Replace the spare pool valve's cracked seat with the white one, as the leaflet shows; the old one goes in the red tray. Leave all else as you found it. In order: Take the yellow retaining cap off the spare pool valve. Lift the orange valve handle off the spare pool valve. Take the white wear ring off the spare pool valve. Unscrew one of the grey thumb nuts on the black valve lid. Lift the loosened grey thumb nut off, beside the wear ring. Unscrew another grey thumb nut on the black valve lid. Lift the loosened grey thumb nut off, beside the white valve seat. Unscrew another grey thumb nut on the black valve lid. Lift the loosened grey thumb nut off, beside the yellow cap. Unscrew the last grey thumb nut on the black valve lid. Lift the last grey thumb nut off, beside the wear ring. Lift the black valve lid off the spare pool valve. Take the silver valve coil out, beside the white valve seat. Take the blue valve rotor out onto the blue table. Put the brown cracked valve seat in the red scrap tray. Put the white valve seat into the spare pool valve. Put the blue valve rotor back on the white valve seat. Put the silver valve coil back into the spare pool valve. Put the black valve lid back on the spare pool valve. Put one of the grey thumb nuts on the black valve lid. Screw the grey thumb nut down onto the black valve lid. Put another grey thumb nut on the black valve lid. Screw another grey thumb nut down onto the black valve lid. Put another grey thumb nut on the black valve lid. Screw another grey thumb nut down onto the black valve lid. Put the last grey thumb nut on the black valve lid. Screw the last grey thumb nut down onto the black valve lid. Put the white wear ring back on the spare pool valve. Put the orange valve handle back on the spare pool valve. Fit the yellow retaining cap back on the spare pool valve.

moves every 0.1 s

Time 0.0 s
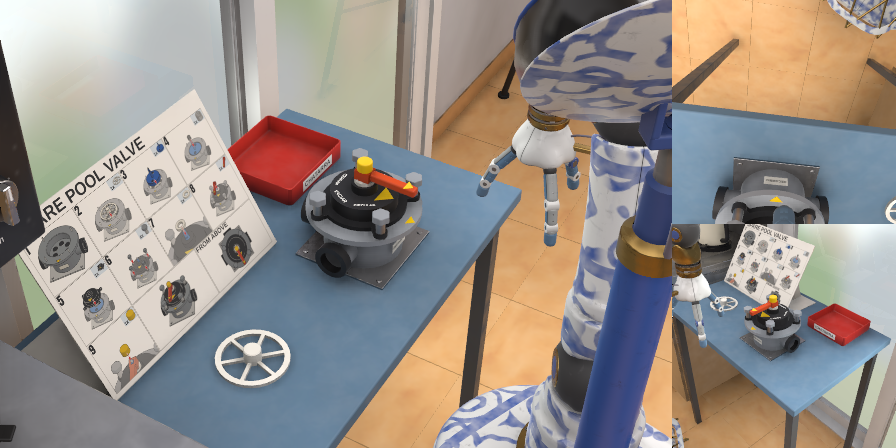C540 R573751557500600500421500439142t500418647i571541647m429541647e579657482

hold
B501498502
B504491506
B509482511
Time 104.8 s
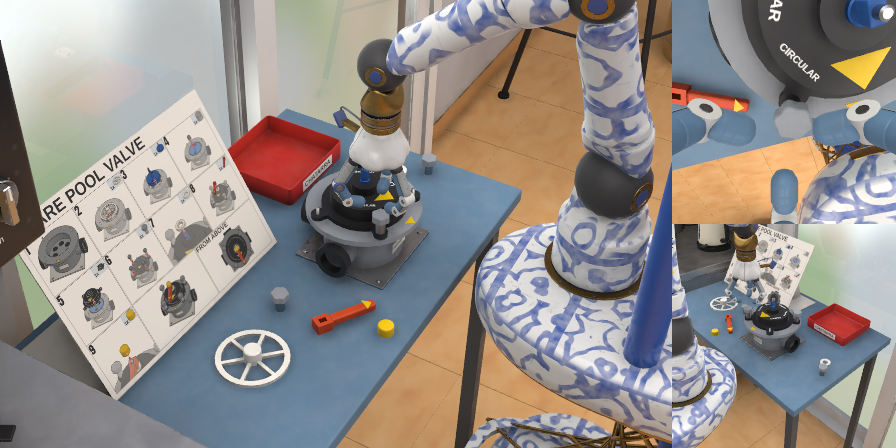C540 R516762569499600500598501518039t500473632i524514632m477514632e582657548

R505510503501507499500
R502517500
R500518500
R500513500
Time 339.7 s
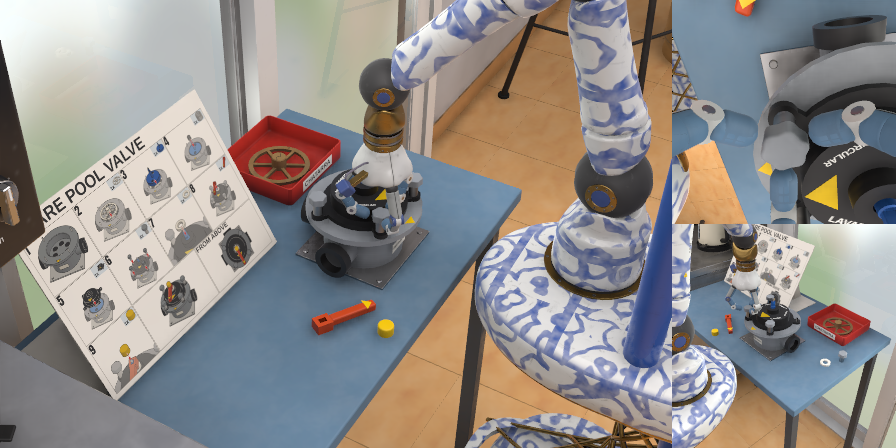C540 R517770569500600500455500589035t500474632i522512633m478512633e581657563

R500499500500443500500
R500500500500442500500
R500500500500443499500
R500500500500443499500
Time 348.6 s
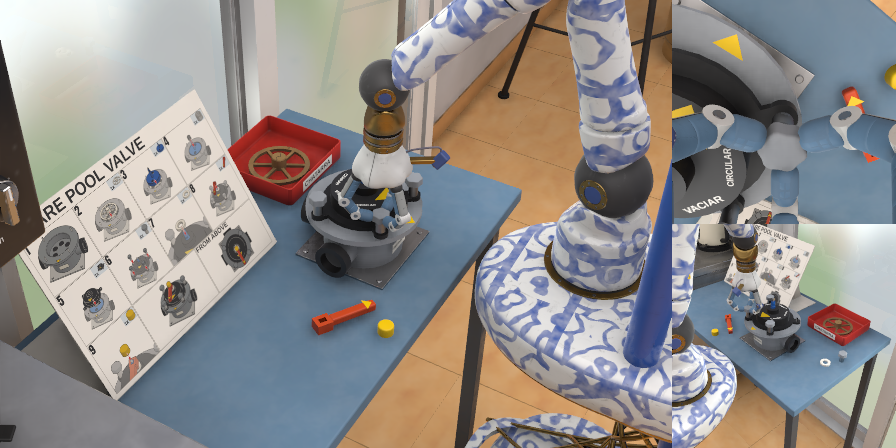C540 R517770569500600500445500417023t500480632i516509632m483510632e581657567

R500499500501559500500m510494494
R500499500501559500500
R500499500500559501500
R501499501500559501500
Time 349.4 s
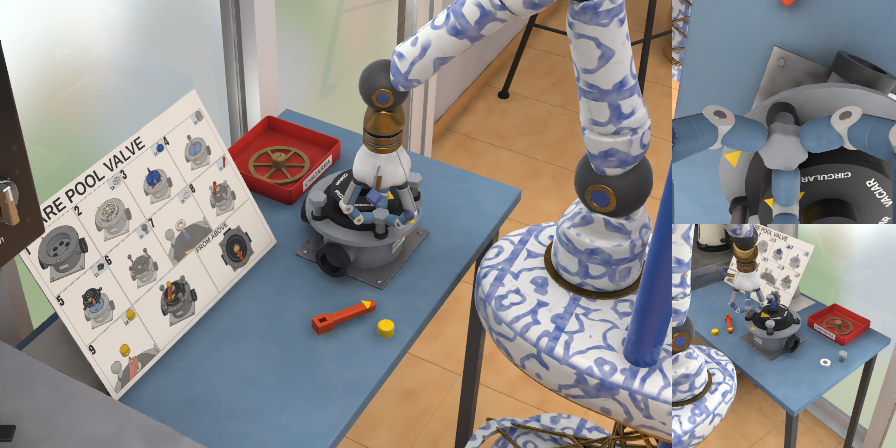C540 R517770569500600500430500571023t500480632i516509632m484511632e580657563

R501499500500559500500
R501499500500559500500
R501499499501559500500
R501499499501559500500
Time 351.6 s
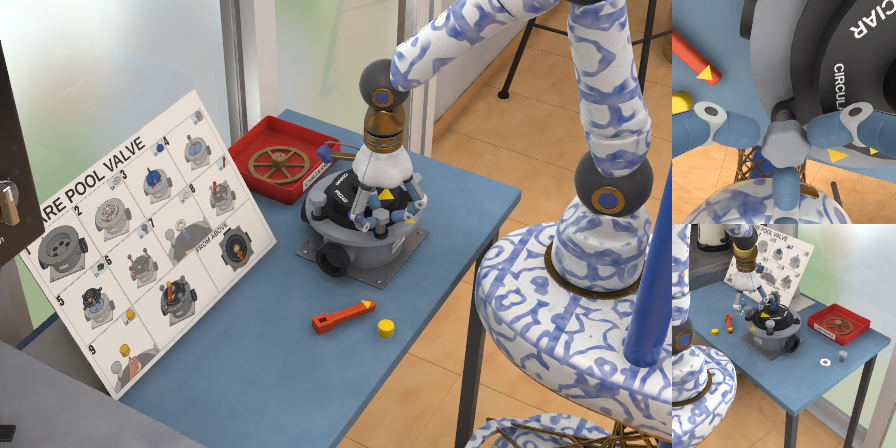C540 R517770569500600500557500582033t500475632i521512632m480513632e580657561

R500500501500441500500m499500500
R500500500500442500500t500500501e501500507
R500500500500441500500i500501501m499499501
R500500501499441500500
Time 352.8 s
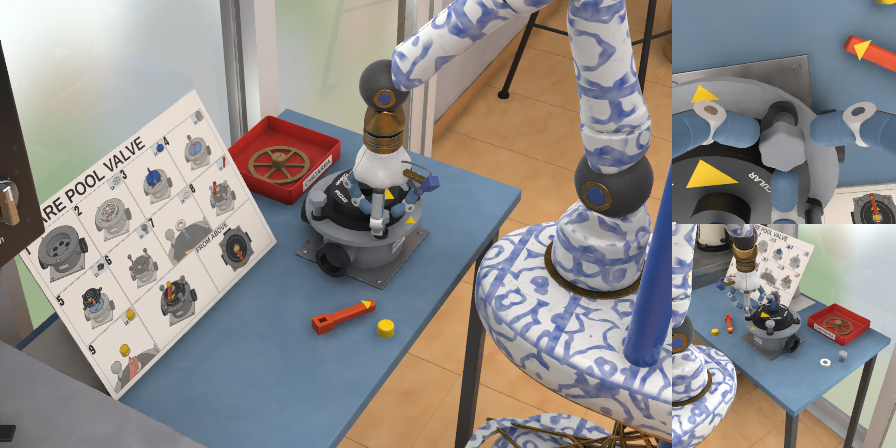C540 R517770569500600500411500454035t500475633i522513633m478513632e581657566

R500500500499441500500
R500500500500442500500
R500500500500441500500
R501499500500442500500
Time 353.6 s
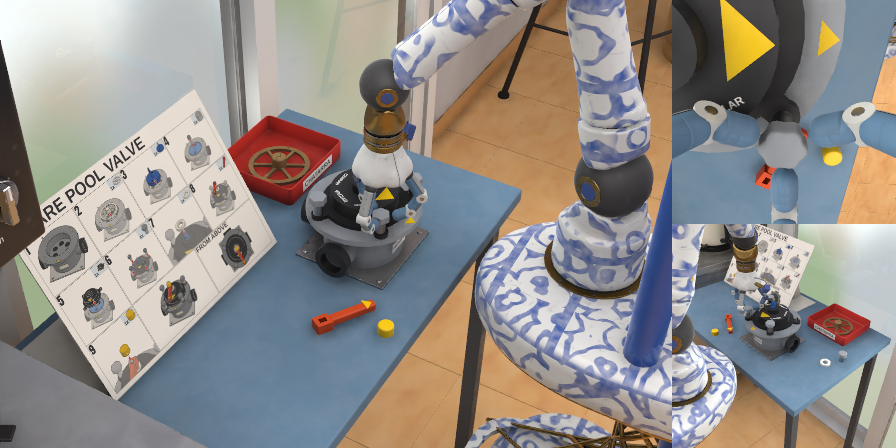C540 R517770569500600500562500421033t500476633i521513633m478513632e582658571

R500500500500487500500
Rt500504500i495497500m504498500
R501500500500504500500t500498500i499499500m504498500
R501500500500525500500m502499500
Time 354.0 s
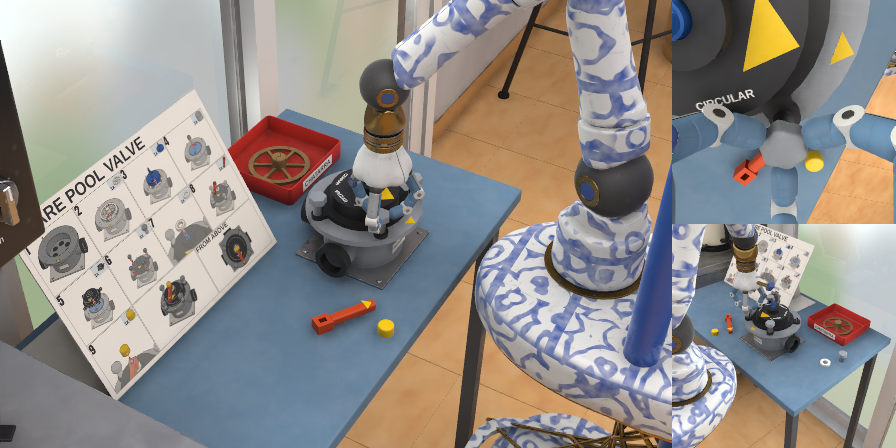C540 R517770569500600500569500428025t500479633i518510634m482510633e582658572

R500500500500547500500t500503498i495497497m504498498
R500500500500558500500t500507496i491496494m506495495
R500500500500559500500t500510495i488494492m510493493
R500500500500559500500
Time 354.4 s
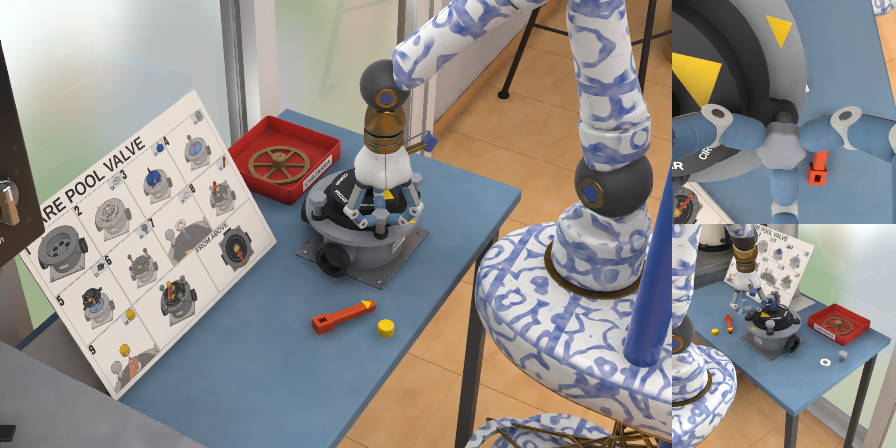C540 R517770569500600500497500400023t500479632i516509632m483510632e581657569

R500499500501559500500t500508496i490494494
R500499500501558500500m510493493
R500499500500558500500
R501499500500559500500
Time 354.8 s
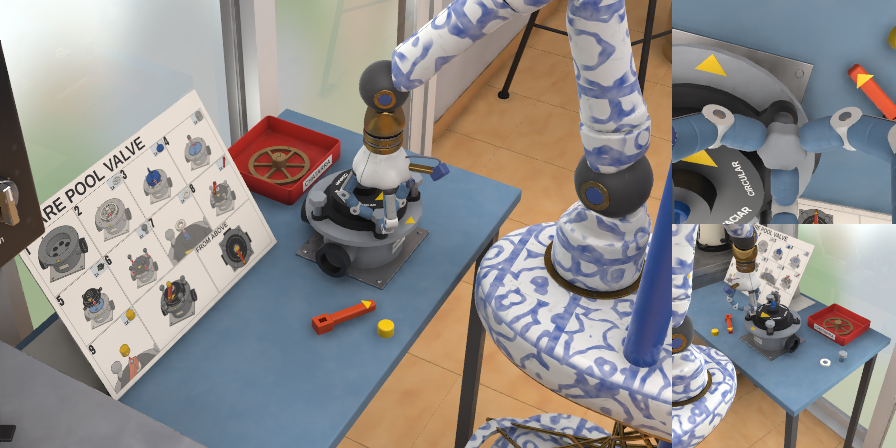C540 R517770569500600500421500439023t500479632i516510632m483510632e581657566

R501500500500559500500
R501500500500559500500
R501499500500559500500
R501499500500559500500t500507496m510491493
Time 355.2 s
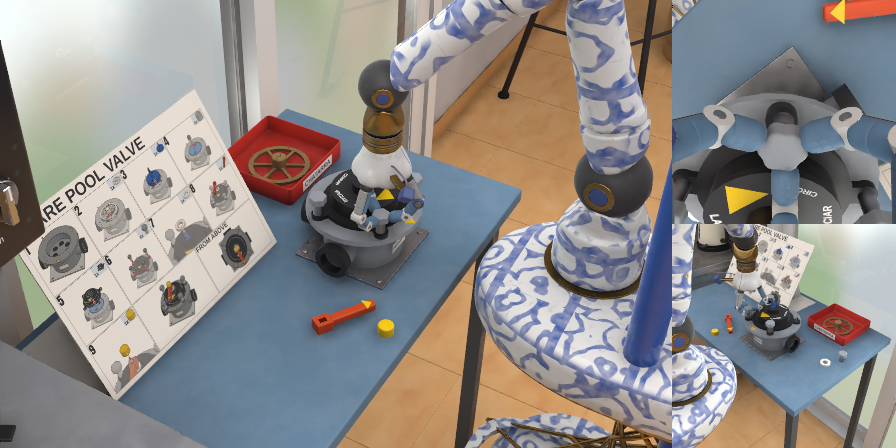C540 R517770569500600500403501524023t500480632i516510633m483511632e580657564

R501499500500559501500
R501499500501559501500
R501500499500558500500
R501500499500559500500
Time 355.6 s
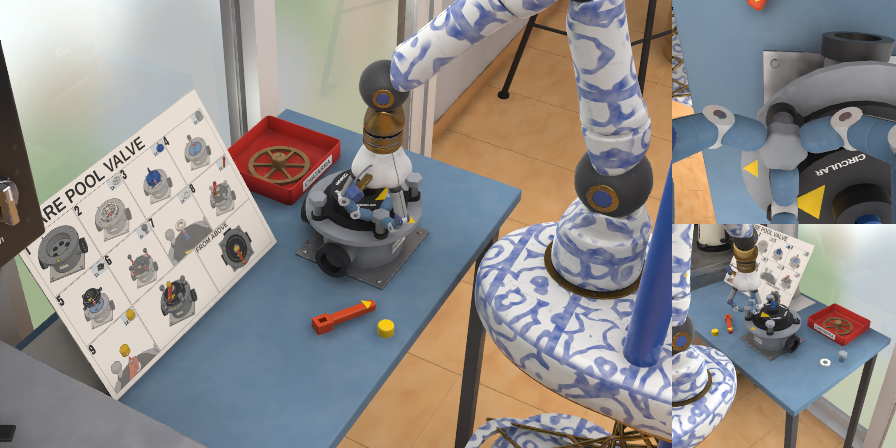C540 R517770569500600500457500590023t500480632i516510633m483510632e580657563

R501499499500559500500
R501499499500559500500
R501500499500558500500
R501500499501559500500
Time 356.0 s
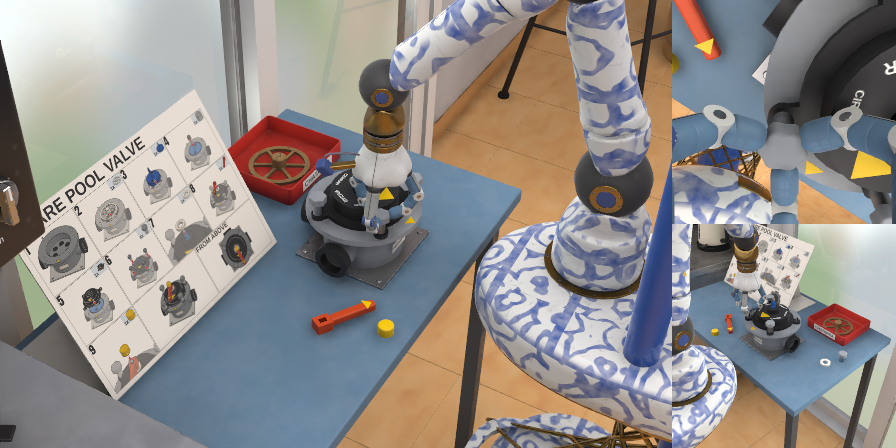C540 R517771569500600500544500590023t500480632i516510633m483510632e580657561

R501499498501558500500
R501499498500559500500
R500500498500555500500
R500499498500535500500m509491492
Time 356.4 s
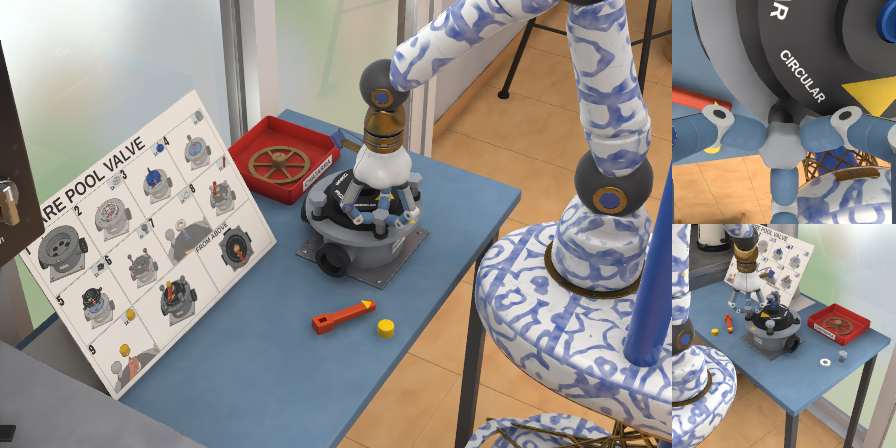C540 R517771569500600500597500525023t500480632i516510633m483510632e580657560

R500499499500512500500
hold
hold
Rt500504498i495496497m505495497
R499499498501498500500t500501500i499500500m501500500
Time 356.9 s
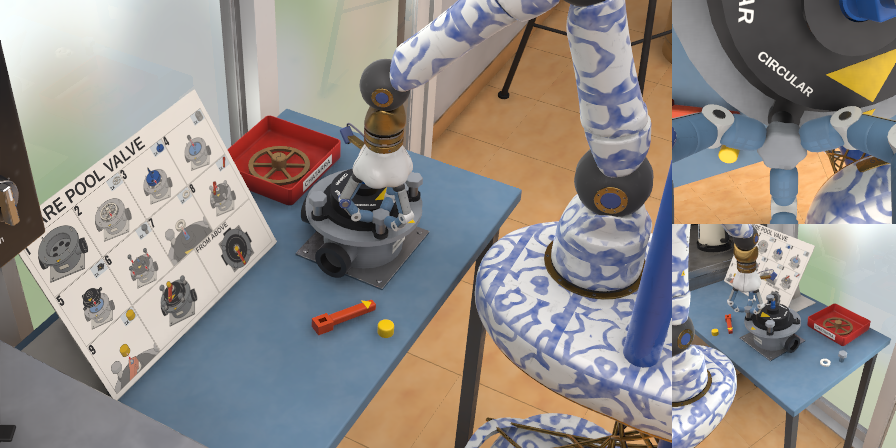C540 R517771569500600500599500514023t500479632i516509633m483510632e580657560

Rt500499500i501500500m499500500
R500499498500494500500t500498500i501501500m498501500
R500500499499473500500t500497499i501500499
R500500500500452500500t500497500i501501499m497501500
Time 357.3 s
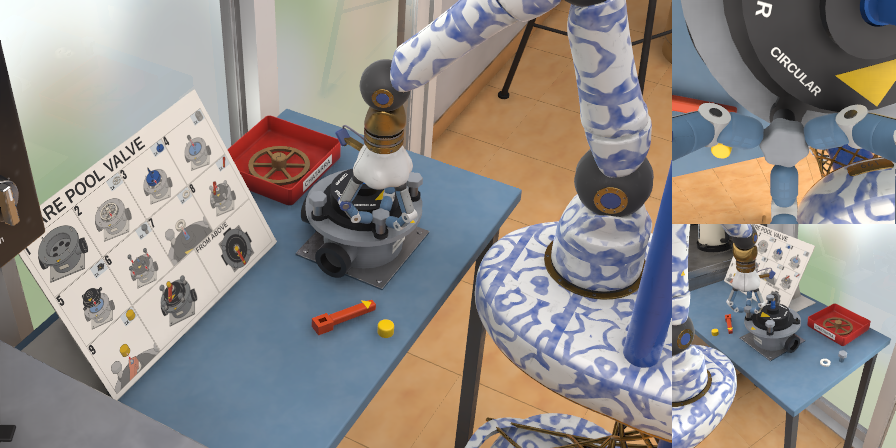C540 R517770569500600500595500532028t500477632i519512634m482511633e580657560

R499500500500443500500i503501499m497502500
R500500499500442500500
R500500500500441500500t500499500
R500499501500442500500
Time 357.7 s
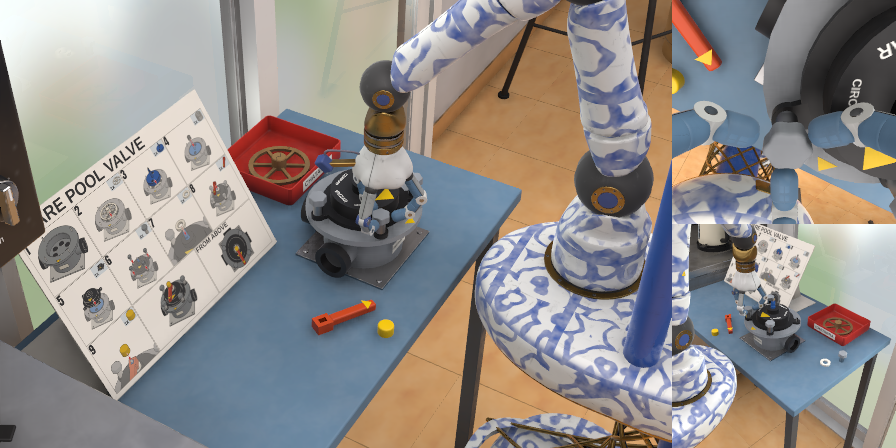C540 R517770568500600500537500593034t500475633i521513633m479513633e580657561

R500500501500442499500i501500500m499500500e501501507
R500500500500441499500
R500500500499441500500
R500500500499442500500
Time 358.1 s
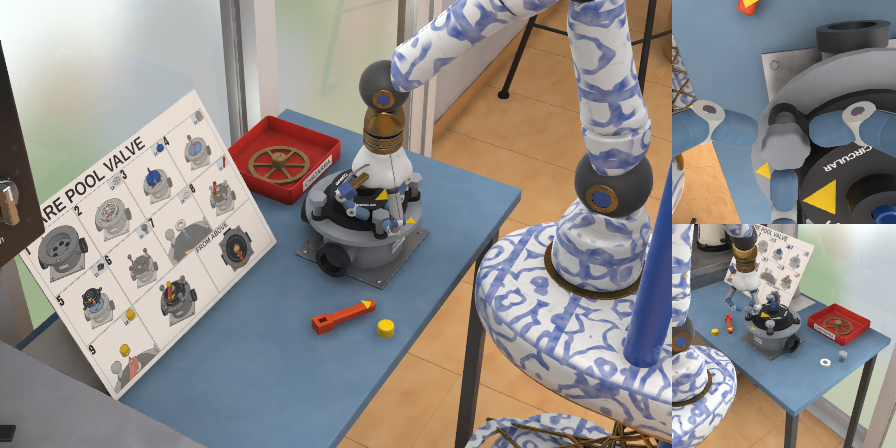C540 R517770569500600500451500587035t500474633i522513633m478513633e581657563

R500500500500442500500
R500500500500441500500
R500500500500441499500
R500500500500441499500
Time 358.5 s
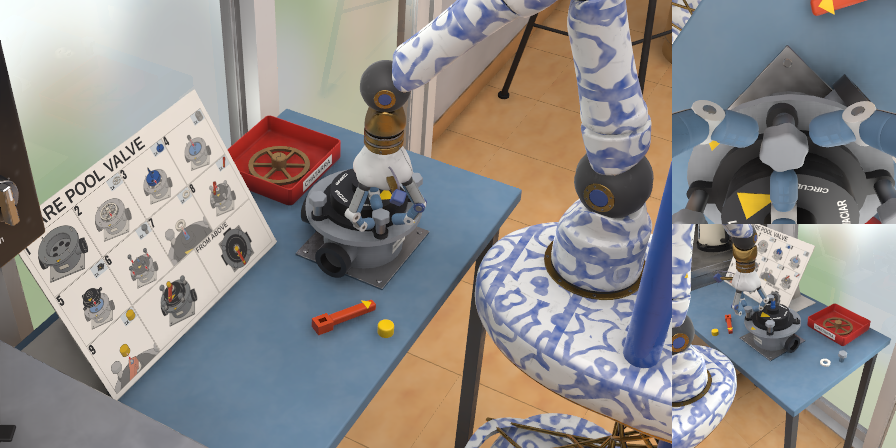C540 R517770569500600500402500518035t500474633i522513633m478513633e581657564

R500500500499441500500
R501500500499442500500
R500500500500442500500
R500500500500441500500
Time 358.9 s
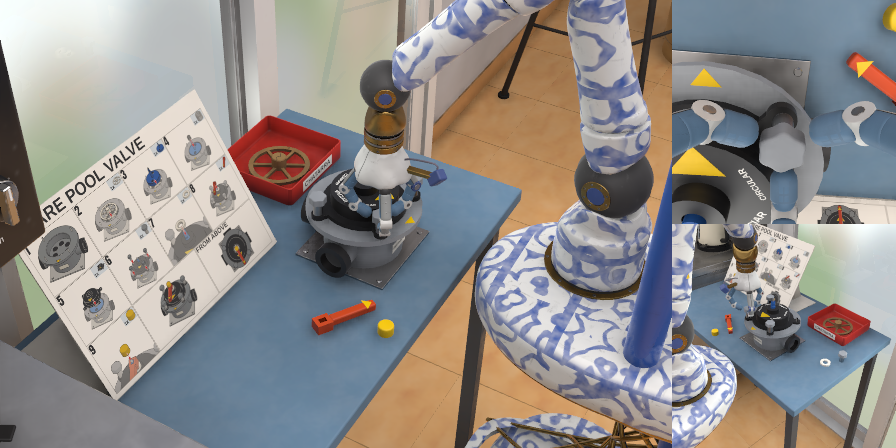C540 R517770568500600500424500435035t500474633i522513633m478513633e581657566

R500499501500442500500
R500499500500442500500e501500508
R500500500500441500500
R500500500500446500500t500503500i497499500m503499500
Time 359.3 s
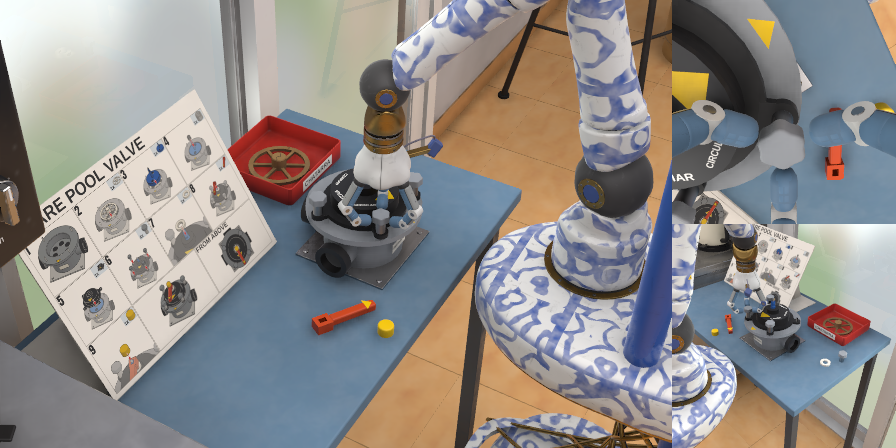C540 R517770569500600500502500400035t500474633i522513633m478513633e581657569

R500500500500465500500t500505500i495498500m505497500
R500500500500487500500t500505500
Rt500504500i496497500m505497500
R501500500500505500500t500498500i496497500m505497500
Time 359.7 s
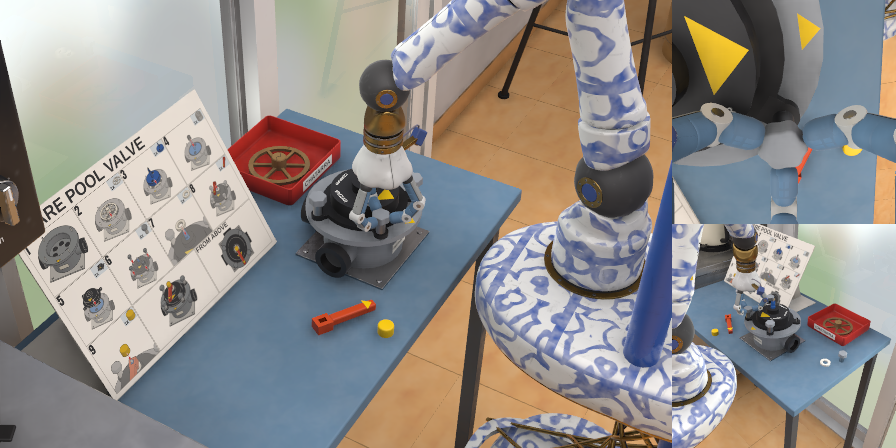C540 R517770569500600500533500406026t500479633i518511633m482510633e581658570

R501500500500525500500t500500499i498498498m502499498
R500500500500547500500t500504497i494497496m506496495
R500500500500557500500t500508495i491496493m510494492
R500500500500559500500t500508496i490496494m510493493
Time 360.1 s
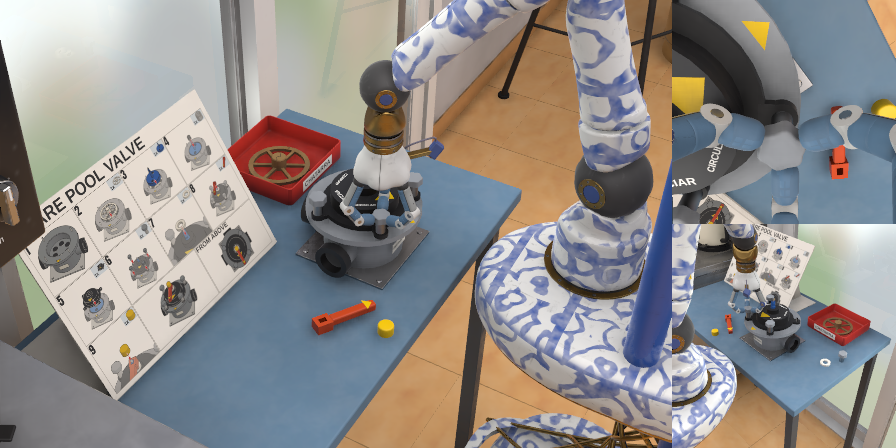C540 R517771569500600500476500403023t500479632i517509632m484510632e581657568

R500499500500560500500
R500499500501560500500
R501499500500559500500m510492493
R501499500500558500500
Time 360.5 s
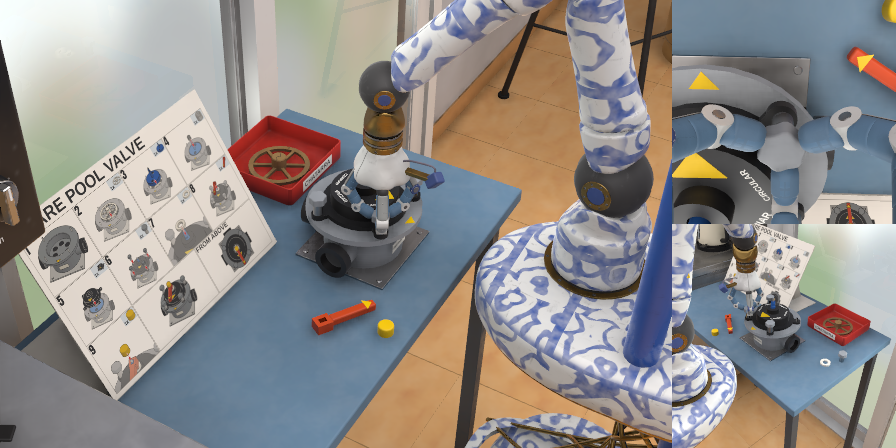C540 R517771569500600500409500459023t500479632i516509632m483510632e580657566

R501499500500558500500
R501499500500559500500
R501499500500559500500
R501499499500559500500
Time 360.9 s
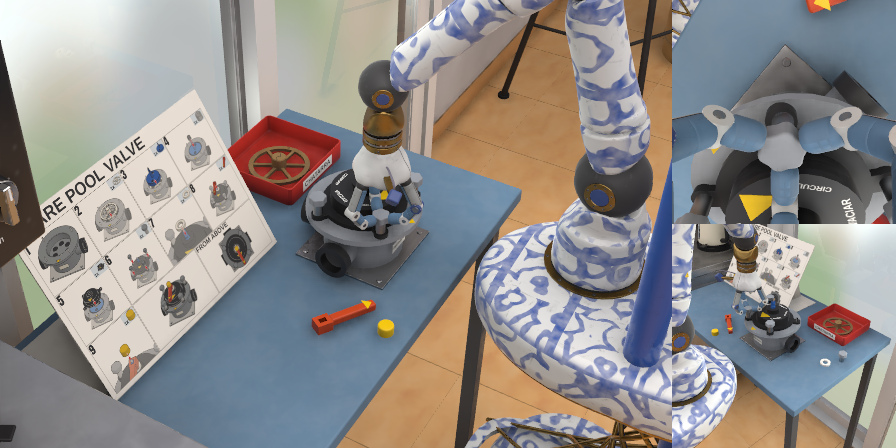C540 R517771569500600500410500544023t500480632i516509632m483510632e580657564

R501499499501559500500
R501499499501559500500
R501499499500559501500
R501499499500559501500
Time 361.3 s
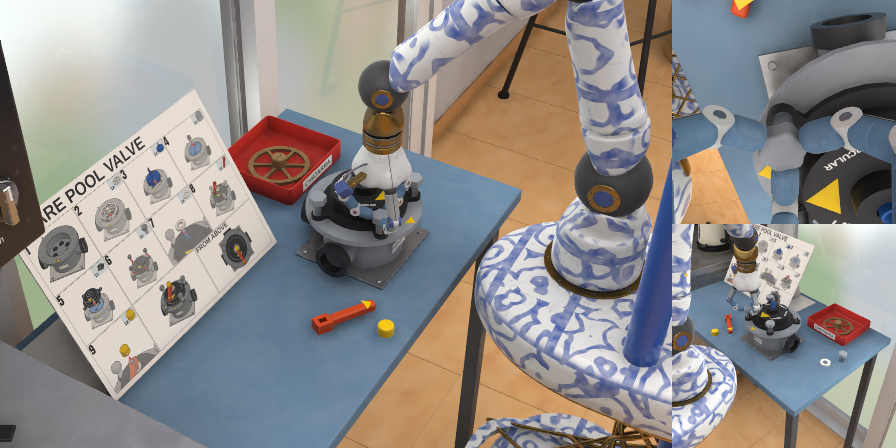C540 R517771569500600500478500598023t500480632i516510632m483510632e580657562

R501499498500559500500
R501499498500559500500m509491492
R501499498500559500500
R500499498500559500500
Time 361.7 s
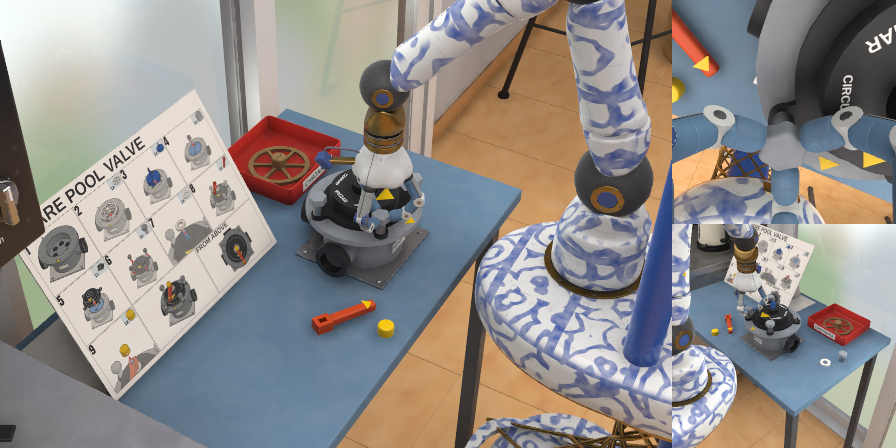C540 R517771569500600500563500578023t500480632i516510632m484510632e580657561

R500499498501558500500
R500499498501554500500
R500499498500534500500
R500499499500513500500
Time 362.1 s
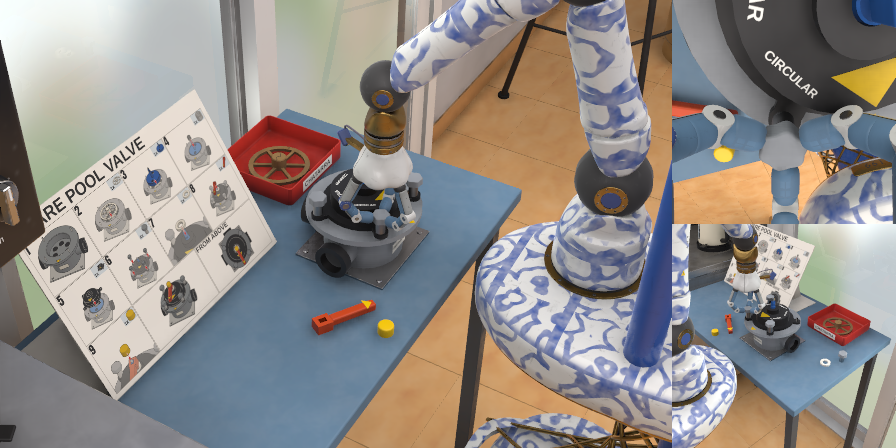C540 R517771569500600500599500517023t500480632i517509632m484510632e580657560

hold
hold
R500500500500500500500t500506497i489497494m508490493
hold
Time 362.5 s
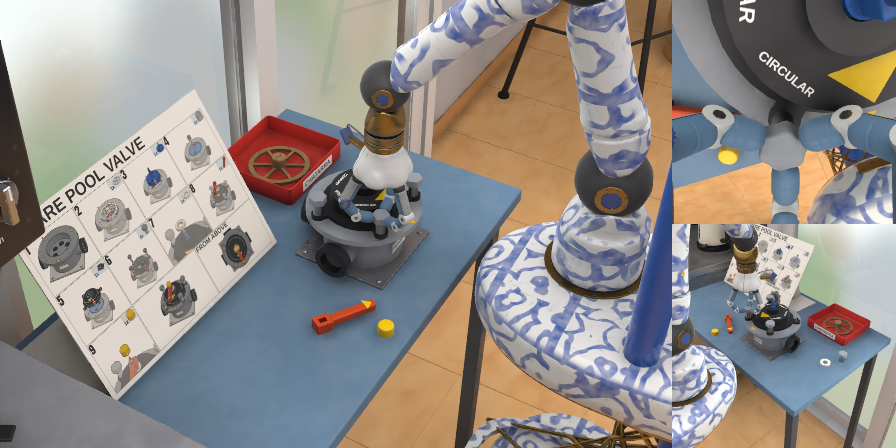C540 R517771569500600500599500514023t500480632i517509632m484510632e580657560

hold
hold
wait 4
Ri490497494m509491493
R500499499500499500500t500503498i495498497m504495497
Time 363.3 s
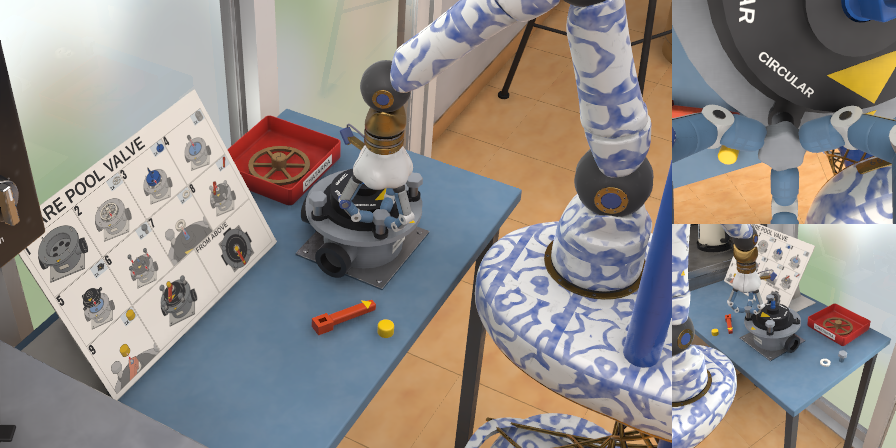C540 R517771569500600500599500515023t500480632i516509632m484510632e580657560

Rt500499500i500500501m501500500
R499499499i501500500m499500500
Rt500499500i501501500m498501500
Rt500498500i501501499
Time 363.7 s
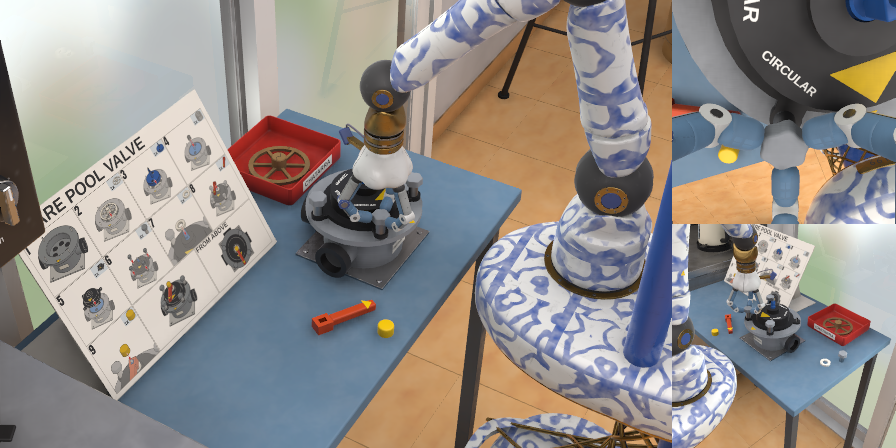C540 R517771569500600500599500516027t500478632i519510633m482511633e580657560

R500498499t500496500i502501499m497501499
R500491499t500495500i505503499m495502499
R500483500t500499500i503502500m497501500
R501476501t500497500i504503500m496502500
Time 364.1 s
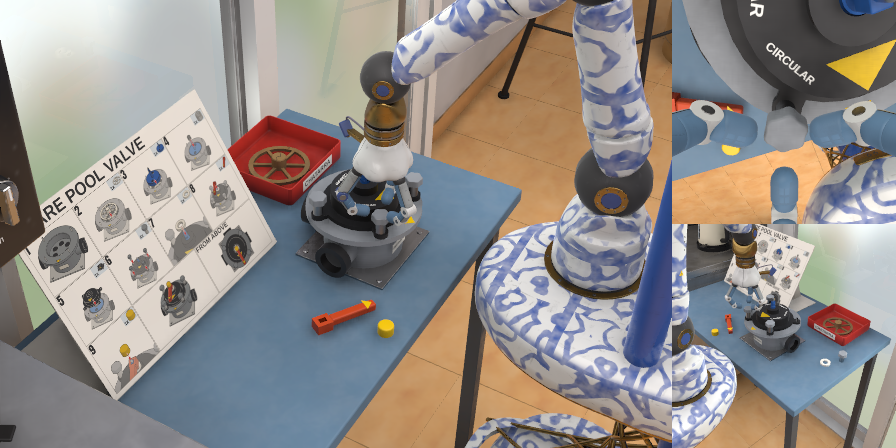C540 R517766569500600500599500516035t500474632i523513632m478513632e582656559

R500473503500497500500m497502501
R500476509500490499500
R501481516500483499500
R502486526500475500500m499500500
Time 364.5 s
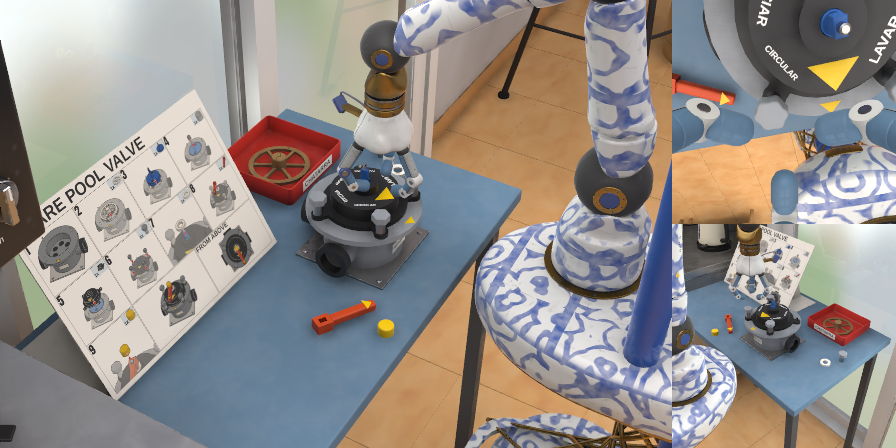C540 R517756574500600500594500534041t500472632i525514632m476514633e587655558

R502491536500468500500t500500501i500500501
R502497544500463500500
R502502550500461500500
R503506551500461500500
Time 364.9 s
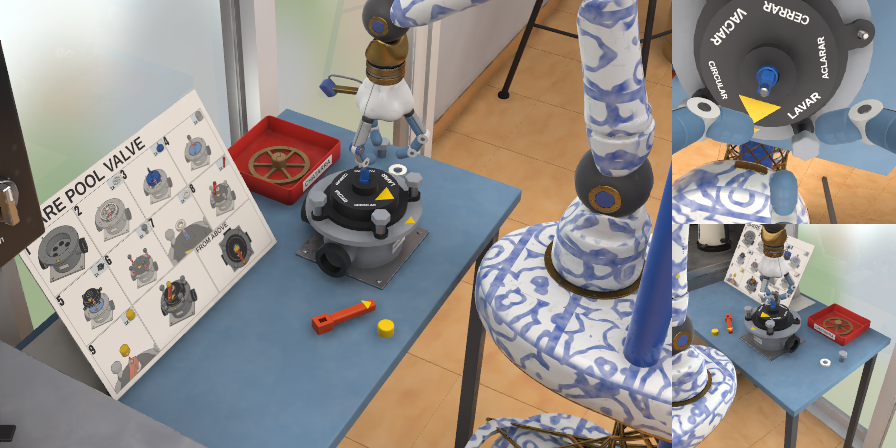C540 R518755594500600499562501579041t500472633i525515633m475514633e585656562

R503510551500461500500
R503513550501460500500
R503514550501460500500
R502516549501461500500
